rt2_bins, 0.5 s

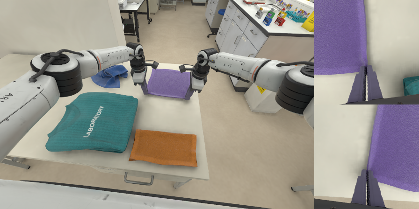R 625 -117 846, 6 11 -99, 100 -5 6, 4. L 645 125 846, 7 -10 -99, -100 0 -7, 5. Base. Head 6 52. Camera 145 8 1365, 62 6 -78, 10 -100 0

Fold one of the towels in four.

0 114 127 138 128 128 128 255 110 127 138 128 128 128 242 128 128 128 128 128
